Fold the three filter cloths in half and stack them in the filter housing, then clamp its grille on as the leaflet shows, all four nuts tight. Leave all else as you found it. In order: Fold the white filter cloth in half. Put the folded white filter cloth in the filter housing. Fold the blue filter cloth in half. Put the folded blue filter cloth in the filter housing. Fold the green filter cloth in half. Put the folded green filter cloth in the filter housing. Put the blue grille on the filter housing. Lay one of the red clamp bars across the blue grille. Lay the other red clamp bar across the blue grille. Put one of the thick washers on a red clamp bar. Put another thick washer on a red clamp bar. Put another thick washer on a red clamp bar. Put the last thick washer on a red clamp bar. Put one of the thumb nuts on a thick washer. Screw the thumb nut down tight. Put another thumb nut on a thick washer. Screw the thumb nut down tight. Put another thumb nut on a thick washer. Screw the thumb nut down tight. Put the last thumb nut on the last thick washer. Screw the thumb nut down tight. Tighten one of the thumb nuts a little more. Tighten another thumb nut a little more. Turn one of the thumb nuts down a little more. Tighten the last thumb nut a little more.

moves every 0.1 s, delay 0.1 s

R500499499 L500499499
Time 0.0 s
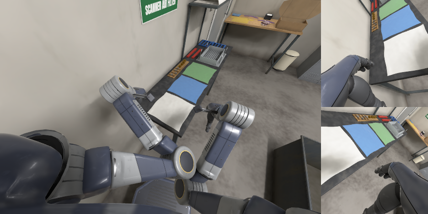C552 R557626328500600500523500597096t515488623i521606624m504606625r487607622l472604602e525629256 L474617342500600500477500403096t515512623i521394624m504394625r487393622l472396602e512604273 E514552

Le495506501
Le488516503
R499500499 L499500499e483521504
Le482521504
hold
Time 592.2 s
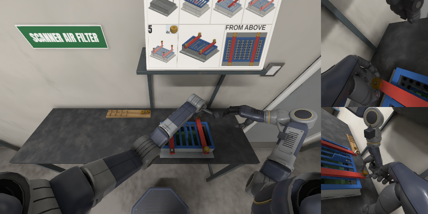C549 R592631338469593521424462552064t515507624i521586626m504587625r488587622l472589609e589627263 L558651361500600500439500421016t510475624i521433626m506455569r490458562l478459556e484611289 E500549

Lt505494499i497506499
Lt501488498i501512498
Lt500488498i501512498
Lt497490498
Li502511497
Lt496489497i504512496
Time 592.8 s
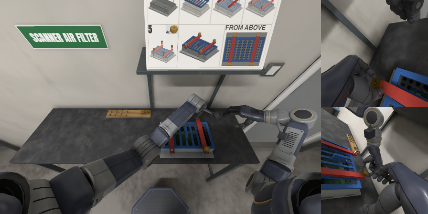C549 R592631338469593521424462552064t515507624i521586626m504587625r488587622l472589609e589627263 L558651361500600500439500421012t516473624i515436626m507455569r490458562l478459556e484611289 E500549

Lt495488497i505512496
Lt494487498i505512497
Lt495486498i504513496
Lt497485498i503514496
Li501514496
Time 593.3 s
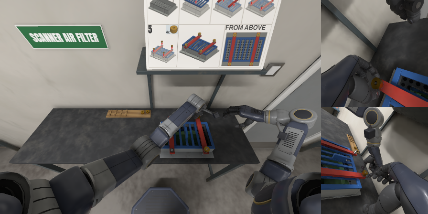C549 R592631338469593521424462552064t515507624i521586626m504587625r488587622l472589609e589627263 L558651361500600500439500421008t507470624i524438626m506455569r490458562l478459556e484611289 E500549

Lt501487498
Lt496499500i503502500
Lt495502500i505500500
Lt497504500i503498500
Lt503507500i496494500
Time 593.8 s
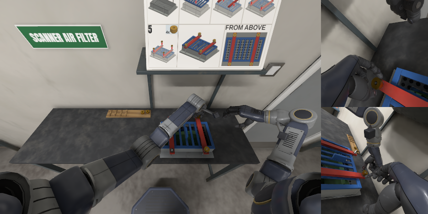C549 R592631338469593521424462552064t515507624i521586626m504587625r488587622l472589609e589627263 L558651361500600500439500421006t499469624i532440626m506455569r490458562l478459556e484611289 E500549

Lt511508500i488492500
Lt516507500i484494500
Lt514502500i489498500
Lt507496499i495504499
Lt502490498i500510498
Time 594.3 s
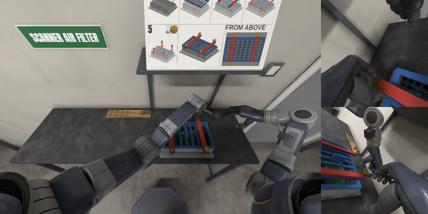C549 R592631338469593521424462552064t515507624i521586626m504587625r488587622l472589609e589627263 L558651361500600500439500421016t517475624i515434626m507455569r490458562l478459556e484611289 E500549

Lt500488498i501513497
Lt498489498i502512497
Lt497490498
Lt497489498i503511497
Lt496489498i504512497
Lt495488498i505512497
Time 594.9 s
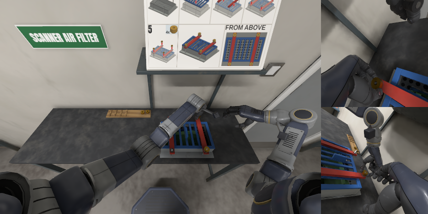C549 R592631338469593521424462552064t515507624i521586626m504587625r488587622l472589609e589627263 L558651361500600500439500421012t514473624i517436626m507455569r490458562l478459556e484611289 E500549

L499500499t495487498i505513497
Lt496486498i504514497
Lt498485498i502514497
Li500513496
Lt497498500i503502499
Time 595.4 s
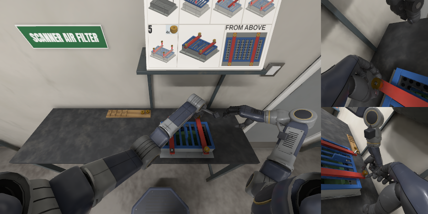C549 R592631338469593521424462552064t515507624i521586626m504587625r488587622l472589609e589627263 L558651361500600500439500421005t503468624i528441626m506455569r490458562l478459556e484611289 E500549

Lt496501500i504499500
Lt496502500i503498500
Lt501505500i499495500
Lt509508500i492493500
Lt515508500i485493500
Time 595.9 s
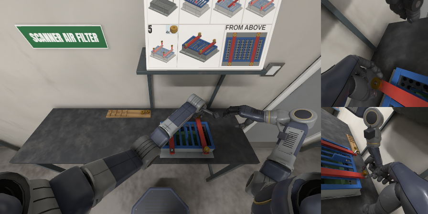C549 R592631338469593521424462552064t515507624i521586626m504587625r488587622l472589609e589627263 L558652361500600500439500421011t502472625i528437626m506455569r490458562l478459556e484611289 E500549

Lt515505500i486496500
Lt509499499i492501499
Lt504492499i498508499
Lt501488498i501512498
Lt498489498i502512498
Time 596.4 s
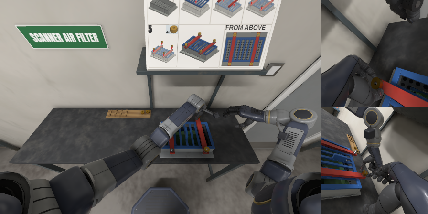C549 R592631338469593521424462552064t515507624i521586626m504587625r488587622l472589609e589627263 L558652361500600500439500421013t517474624i515436625m507455569r490458562l478459556e484611289 E500549

Li502511497
Lt497489498i502511497
Lt496489498i503511497
Lt495488497i505512496
Lt495486497i505512496
Lt496486498i505513497
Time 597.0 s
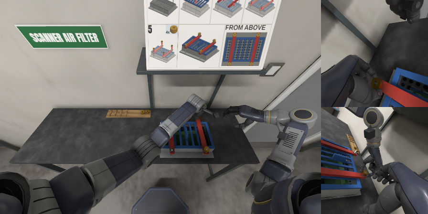C549 R592631338469593521424462552064t515507624i521586626m504587625r488587622l472589609e589627263 L558652361500600500439500421011t511473624i520437626m506455569r490458562l478459556e484611289 E500549

Lt498485498i503514497
Lt500485498
Lt496496500i502503500
Lt496499500i503501499
Lt495502500i504499499
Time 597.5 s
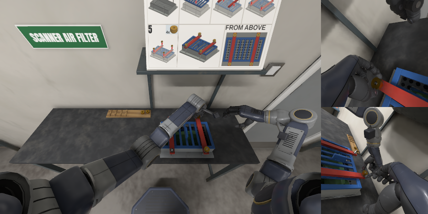C549 R592631338469593521424462552064t515507624i521586626m504587625r488587622l472589609e589627263 L558651361500600500439500421004t502468624i529441626m506455569r490458562l478459556e484611289 E500549

Lt499504499i501497499
Lt506507500i495493500
Lt513508500i487492500
Lt516506500i485494500
Lt512501500i490499500
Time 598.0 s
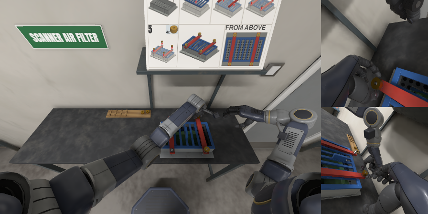C549 R592631338469593521424462552064t515507624i521586626m504587625r488587622l472589609e589627263 L558652361500600500439500421016t508475624i522433625m506455569r490458562l478459556e484611289 E500549

Lt506495499i496506499
Lt502489498i501511498
Lt500488498i501513498
Lt498489498
Lt497489498i502511497
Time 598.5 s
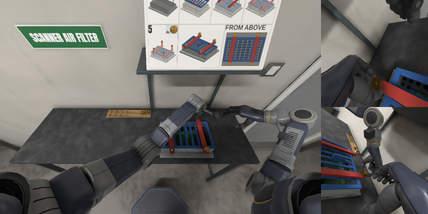C549 R592631338469593521424462552064t515507624i521586626m504587625r488587622l472589609e589627263 L558652361500600500439500421012t517473624i515437626m507455569r490458562l478459556e484611289 E500549

Lt496489498i503511497
Lt496488497i505511496
Lt495487497i505512496
Lt495486498i505513497
Lt496485498i503513497
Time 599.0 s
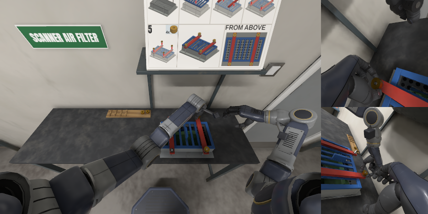C549 R592631338469593521424462552064t515507624i521586626m504587625r488587622l472589609e589627263 L558652361500600500439500421011t511473624i520437625m506455569r490458562l478459556e484611289 E500549

Lt499485498i502514497
Lt501486498
Lt496498500i503502500
Lt495501500i503499500
Lt497503500i503497500
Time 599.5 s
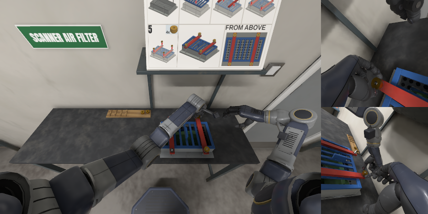C549 R592631338469593521424462552064t515507624i521586626m504587625r488587622l472589609e589627263 L558651361500600500439500421003t502467624i530442626m506455569r490458562l478459556e484611289 E500549

Lt503506500i498494500
Lt510508500i490492500
Lt516507500i485493500
Lt514504499i487497499
Lt508498499i493503499
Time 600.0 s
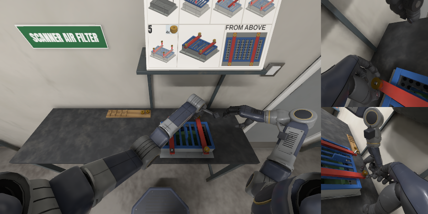C549 R592631338469593521424462552064t515507624i521586626m504587625r488587622l472589609e589627263 L558652361500600500439500421017t512476625i519432626m506455569r490458562l478459556e484611289 E500549

Lt503492498i499509498
Lt501488498i502513498
Lt498489498i502512498
Lt497489498
Li502511497
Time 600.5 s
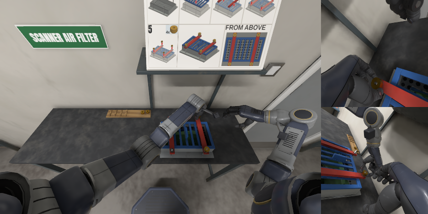C549 R592631338469593521424462552064t515507624i521586626m504587625r488587622l472589609e589627263 L558652361500600500439500421012t516473624i516437626m507455569r490458562l478459556e484611289 E500549

Lt496488498i504511497
Lt495487498i505512497
Lt495486498i505513496
Lt496486498i503513496
Lt498485498i502514496
